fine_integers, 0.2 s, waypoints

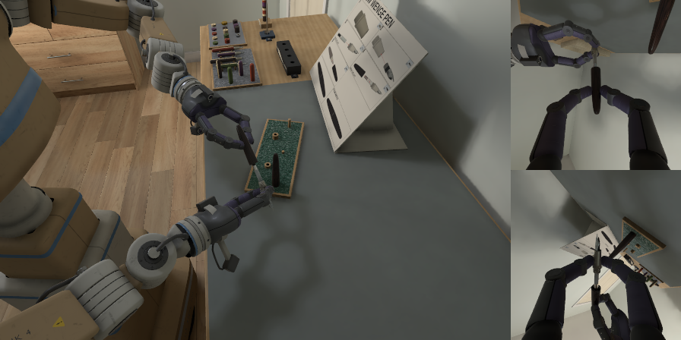R 579 -29 113, 67 72 -20, -64 42 -64, 6, tips 0 -10 145, 0 13 146. L 538 35 185, 70 -67 -23, 63 74 -24, 9, tips 0 13 145, 0 -12 146. Base. Camera 601 -396 560, -7 69 -72, 100 5 -5
57900,-2913,11288,-12300,12779,803,649,0,-968,14545,0,1340,14612,53837,3534,18475,4764,18042,-7085,858,0,1342,14525,0,-1176,14607,0,0,0

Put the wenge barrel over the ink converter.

57911,-2926,11287,-12296,12776,808,0,0,853,13631,0,-1730,12836,54620,2242,16826,4756,18037,-7080,0,0,221,14022,0,569,13753,-5,5,-1
